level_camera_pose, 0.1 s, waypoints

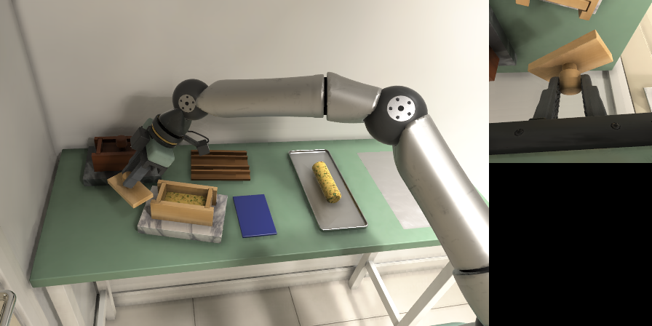R -181 571 574, -57 81 -16, 29 1 -96, 25. Camera 711, 7 66 75, 99 -11 0
R455643394443581484529501404025

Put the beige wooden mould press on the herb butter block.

R475643397459581458572500431023
